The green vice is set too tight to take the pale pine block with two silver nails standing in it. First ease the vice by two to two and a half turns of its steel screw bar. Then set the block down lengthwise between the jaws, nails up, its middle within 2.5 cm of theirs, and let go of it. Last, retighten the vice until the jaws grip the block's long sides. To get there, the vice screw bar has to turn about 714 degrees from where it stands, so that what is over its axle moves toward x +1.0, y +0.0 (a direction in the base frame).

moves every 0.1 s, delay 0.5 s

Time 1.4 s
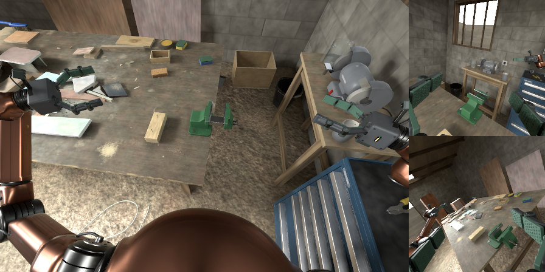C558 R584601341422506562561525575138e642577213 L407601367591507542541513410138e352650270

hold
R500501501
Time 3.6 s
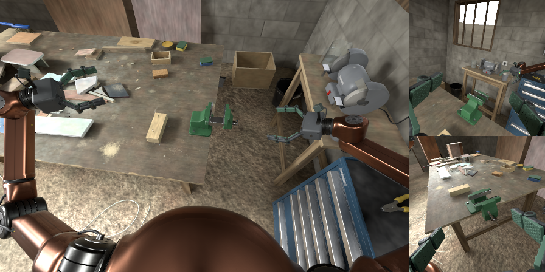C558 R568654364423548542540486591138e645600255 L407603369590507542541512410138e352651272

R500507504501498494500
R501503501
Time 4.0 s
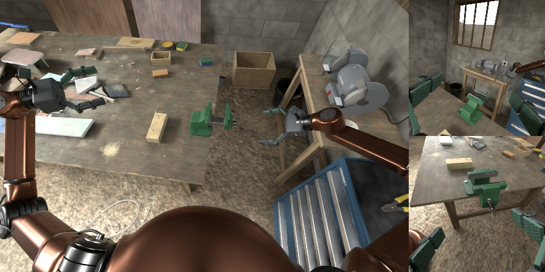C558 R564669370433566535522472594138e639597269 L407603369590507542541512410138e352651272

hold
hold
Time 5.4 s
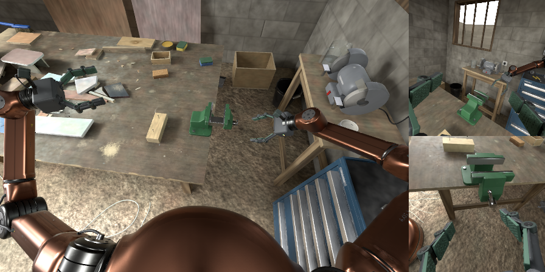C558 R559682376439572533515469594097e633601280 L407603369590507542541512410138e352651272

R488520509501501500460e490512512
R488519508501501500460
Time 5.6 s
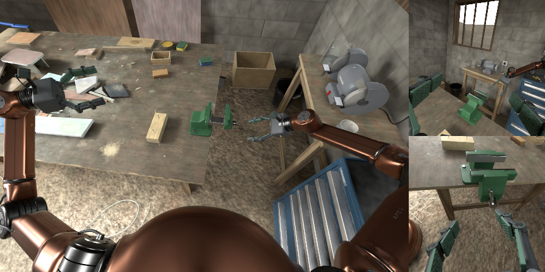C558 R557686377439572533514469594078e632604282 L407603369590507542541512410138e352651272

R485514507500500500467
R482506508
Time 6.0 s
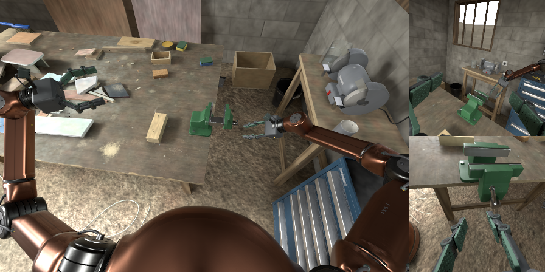C558 R553694380439572533514469594042e628610287 L407603369590507542541512410138e352651272

R483480512
R490477516
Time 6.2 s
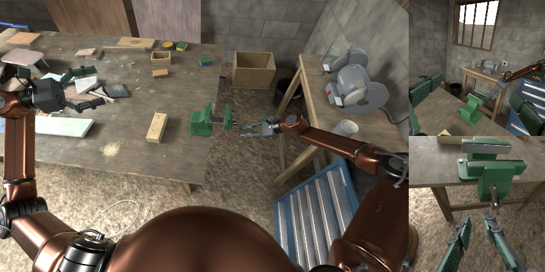C558 R551697382439572533515469594024e627612289 L407603369590507542541512410138e352651272

R497477522
R501479526
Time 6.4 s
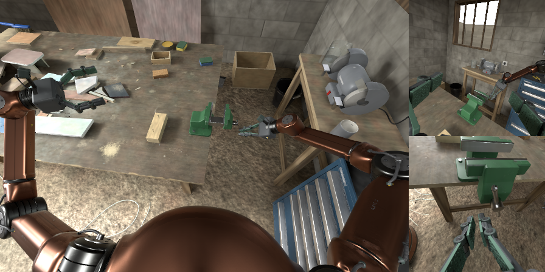C558 R548699383439572533515469594006e624614291 L407603369590507542541512410138e352651272

R505484535
R507488545e475506519
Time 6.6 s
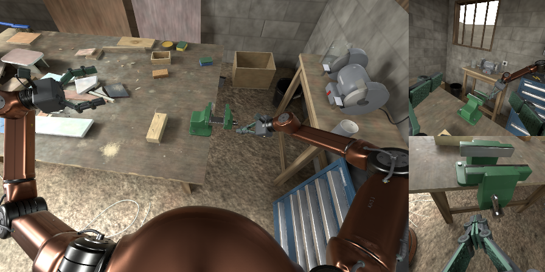C558 R544697385439572533515469594000e622613293 L407603369590507542541512410138e352651272

R507501552502501500500
R508515554
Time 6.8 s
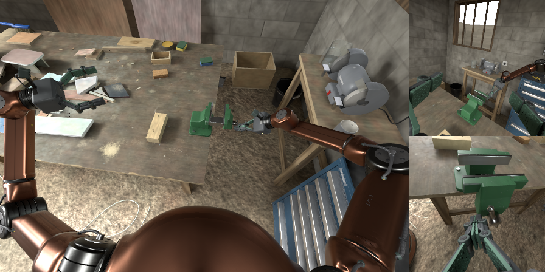C558 R542694388439572533515469594000e621610295 L407603369590507542541512410138e352651272

R506534545
R504548532
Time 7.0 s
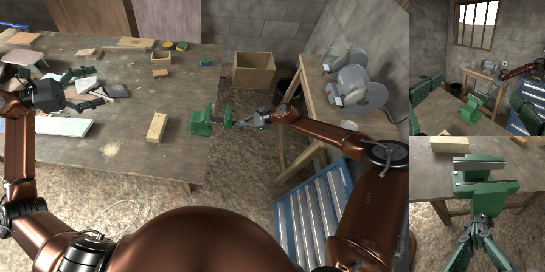C558 R541691391439572532514470594000e618609297 L407603369590507542541512410138e352651272

R500556512
R497559494
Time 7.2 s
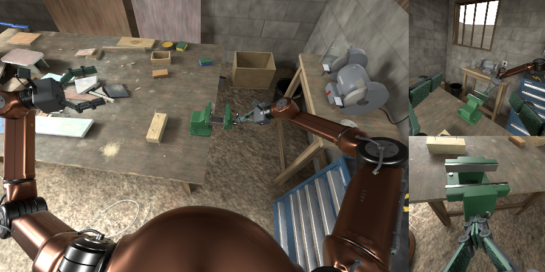C558 R542689398439572531514471595000e614611301 L407603369590507542541512410138e352651272

R494553474
R493544458e532508480
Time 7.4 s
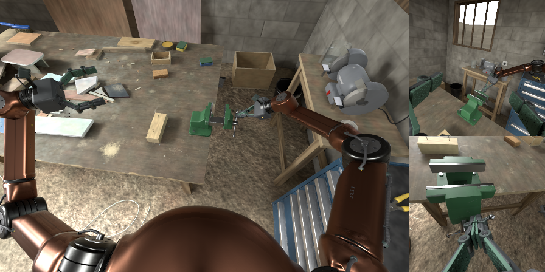C558 R544690407439572532514470594000e608615306 L407603369590507542541512410138e352651272

R492525447
R491508441
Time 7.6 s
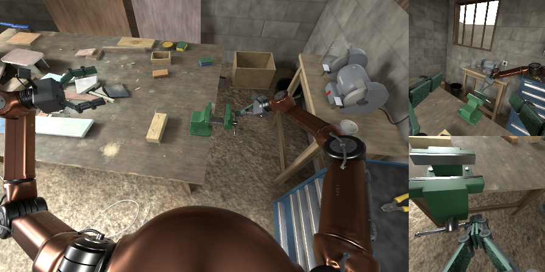C558 R546697413439572532514470594000e601623309 L407603369590507542541512410138e352651272

R490488441
R490470448 L500501499
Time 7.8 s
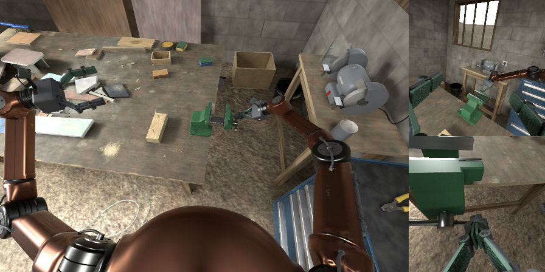C558 R546706414439572533515469594000e598631309 L407603369590507542541512410138e352651272

R492453465 L501507498498498501500
R494445481 L502516497496495503500
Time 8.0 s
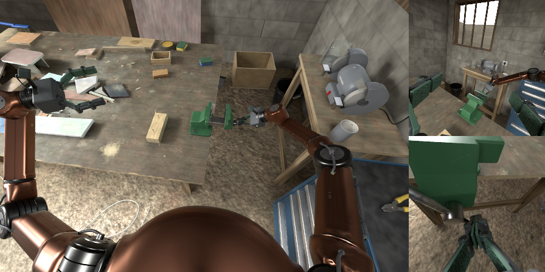C558 R545714408439572534515468594000e602633306 L407603369590507542541512410138e352651272

R496442502e502459501 L505527496493492505500
R498443520 L506534495491491506500
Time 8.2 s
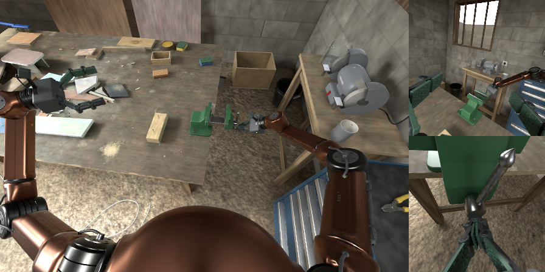C558 R544716399440572535516468593000e610630301 L407603369590507542541512410138e352651272

R501454537 L507540495490489506500
R503468550 L507543497489489506500
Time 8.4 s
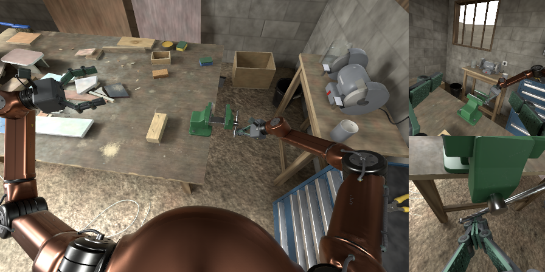C558 R543712390440572535516468593000e617624297 L407603369591507542541512410138e352651272

R507491556 L508544497489488506500
R508507558 L508543497489488506500
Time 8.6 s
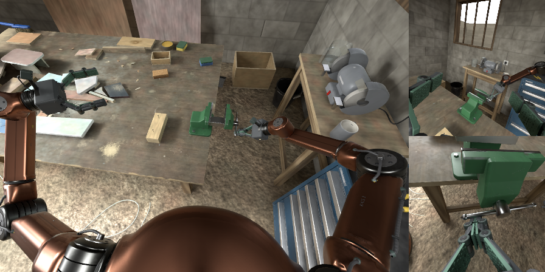C558 R543705386440572535516468593000e621617294 L407605369589509544543511410138e352651270

R507527551 L507544497490487506500
R504544536 L507544498490487506500
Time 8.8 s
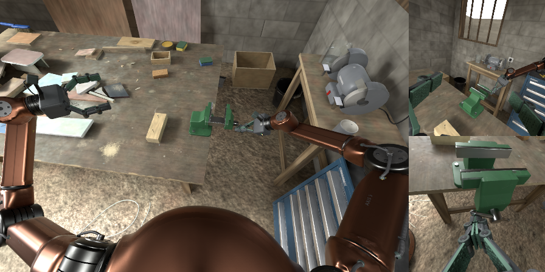C558 R543696388440573534515469594000e620610295 L408611368586515548547508412138e350652265

R501555517 L508543498490487506500
R498559500e485539501 L508543498490487505500
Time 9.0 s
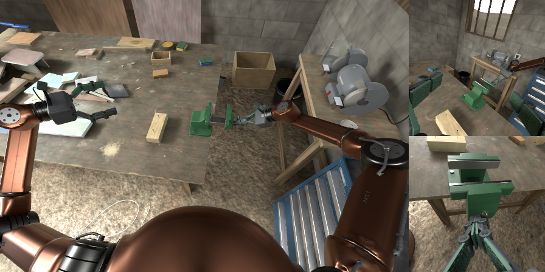C558 R544690395440573532514470594000e617609299 L410618368582521553553505416138e349652260

R495556480 L507543498491487505500
R494547463 L507543498491487505500
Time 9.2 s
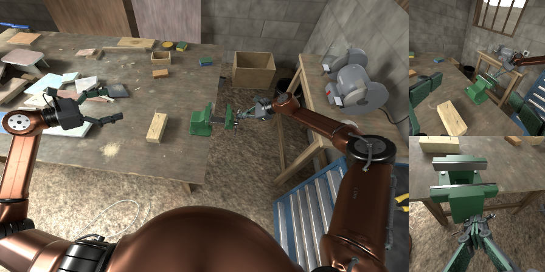C558 R546690405439572532514470594000e610614304 L411626367577528557559501420138e348651255

R493530449 L508542498492486505500e492473495
R492512442 L508543498492486505490e493471502
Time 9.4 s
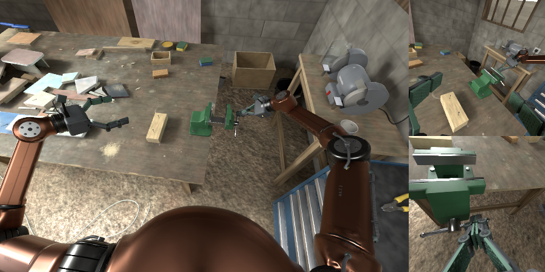C558 R547696412439572532514470594000e602622308 L413634367571534562566499425138e347650250

R491492441 L508542499492486505500e493469508
R490474446 L507543499491486505483e495472516
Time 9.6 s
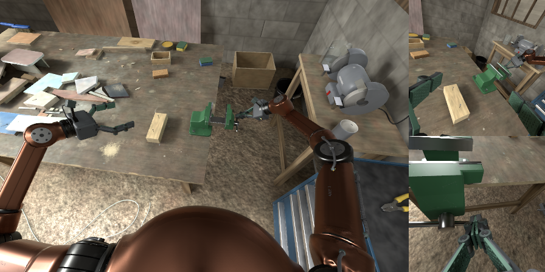C558 R547705414439572533514469594000e599630309 L414641367565540565572496430138e345647247

R491456461 L507542499492485505500e499483522
R493447476 L507543499492485505489e503503524
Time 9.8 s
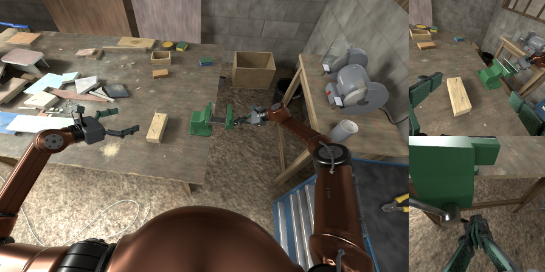C558 R546713409439572533515469594000e602632307 L415649366558545568577495437138e344643244

R496443496 L506543500493484505500
R497442514 L506542501493484505488
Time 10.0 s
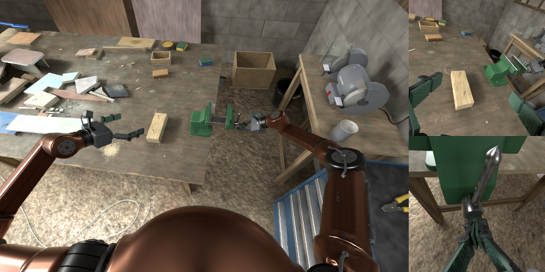C558 R546716400440572535516468593000e610630302 L417657366551550570583495444137e342638244

R499451531 L506541502494484505500
R501462541 L506540503494485505500
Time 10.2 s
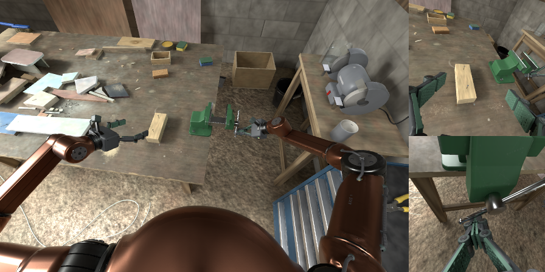C558 R545713391440572535516468593000e617625297 L418665366543555572587494451123e341633246

R504479541 L507536504496488504500
R504489535e480505517 L506530504497492503500
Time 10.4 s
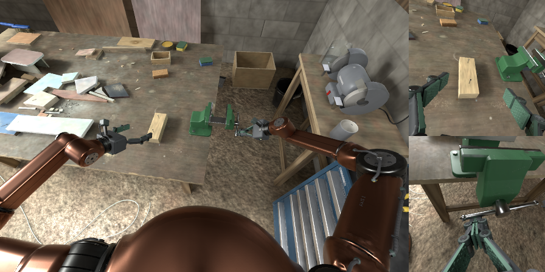C558 R544706386441572535516468593000e621617294 L419672366535559573591495460116e341632250

R503494523 L504519502
L501509501
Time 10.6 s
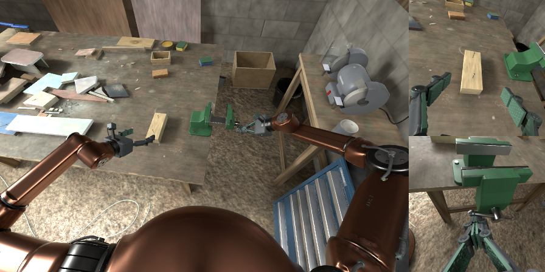C558 R545697387440573534516469594000e621610294 L421680366526563573595496469108e343638254

hold
R500500500
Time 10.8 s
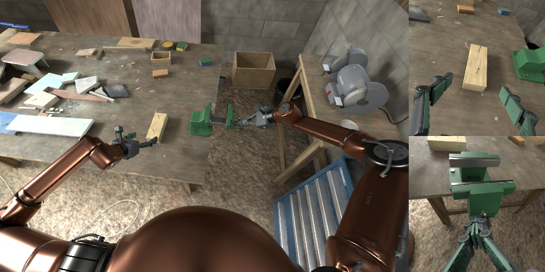C558 R545690394440573533515469594000e618609298 L422687367517566573598498478104e347646259

hold
hold
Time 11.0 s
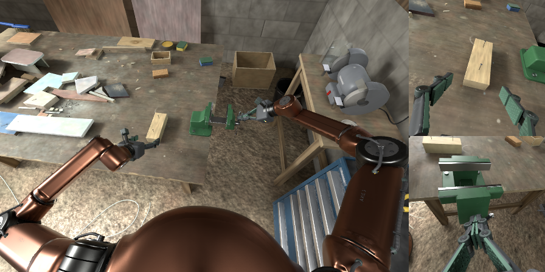C558 R546687400439572533515469594000e614610300 L423693367512567573599500484105e350652261

hold
hold
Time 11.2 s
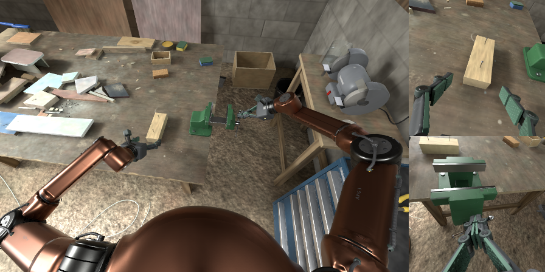C558 R546687402439572533515469594000e613610302 L423695368511568573599500485105e351654262

R500501499
hold
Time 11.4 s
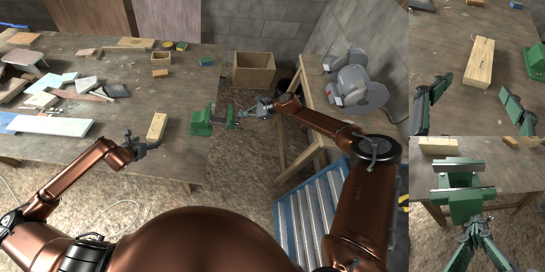C558 R546687403439572534515469594000e613610302 L423695368511568572599500485104e351654262

hold
L502508508
L503516517500500500485
L504526527
L505528530500500500481
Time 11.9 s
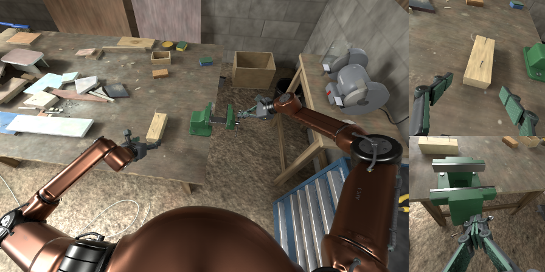C558 R546687403439572534515469594000e613610302 L423695368511568572599500485105e351654262

L504526527
L504519521
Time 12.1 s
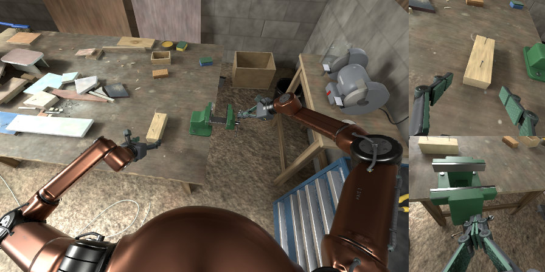C558 R546687402439572534515469594000e613610302 L423695368511568572599500485105e351654262

L502511512
hold
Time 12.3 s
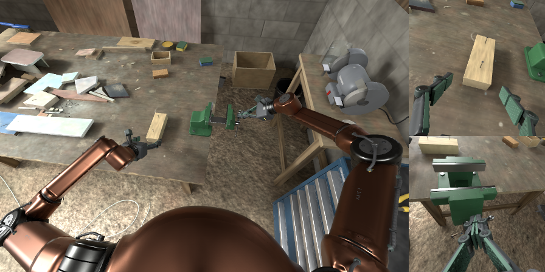C558 R546687402439572534515468594000e613610302 L424697370511568572599500485104e352656264

hold
L500500500500500499460
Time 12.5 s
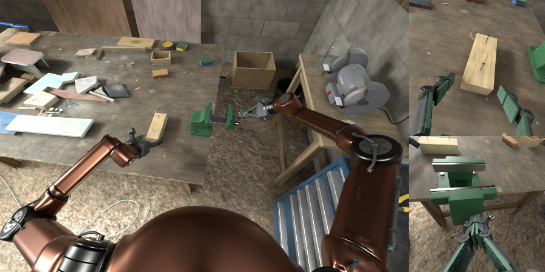C558 R546687402439572534515469594000e613610302 L424702375510568572599500485093e355660267

L500500500500500499460
L500500500500500500460
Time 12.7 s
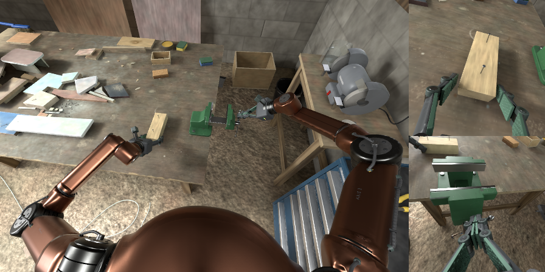C558 R546687402439572534515469594000e613610302 L425706380510569572599500485085e358663269

L500499499500500500460
L500499499500500500460
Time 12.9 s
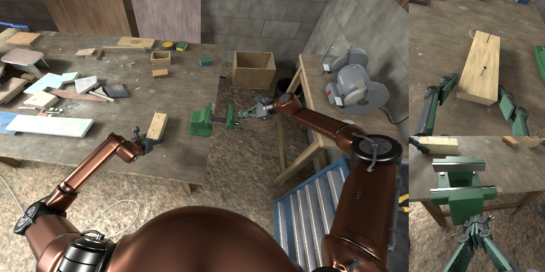C558 R546687402439572534515469594000e613610302 L425708381510568572599501485086e358663270

L500499500500500500490
L500499500500500500490
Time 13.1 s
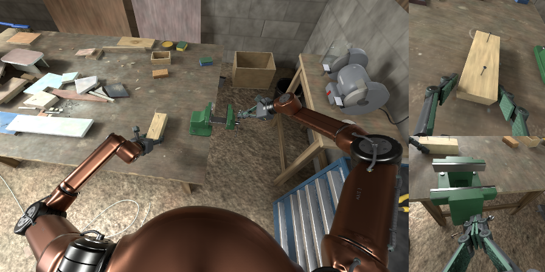C558 R546687402439572534515469594000e613610302 L425708381511568572599500485085e358664270

L500499500500500500490
hold
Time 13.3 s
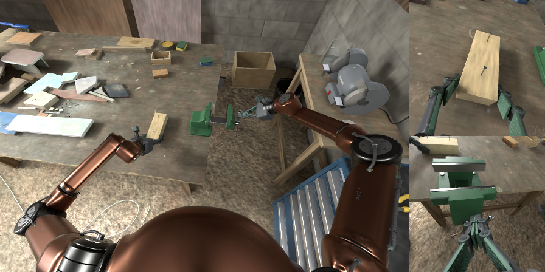C558 R546687402439572534515469594000e613610302 L425708381511568572599500485073e358664270

hold
hold
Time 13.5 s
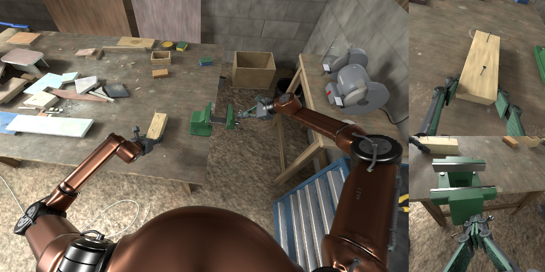C558 R546687402439572534515469594000e613610302 L425708381511568572599500485070e358663270

hold
hold
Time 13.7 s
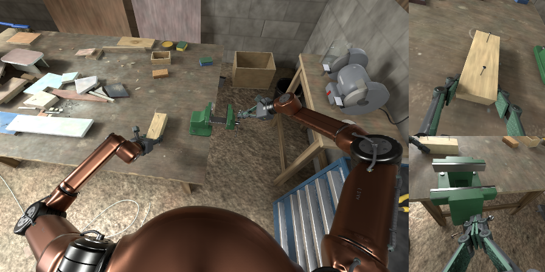C558 R546687402439572534515469594000e613610302 L425708381511568572599500485070e358663270

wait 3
L502488501
L506477504e499491511
L516467513e506492524
L525465521
L531468525
L529473524
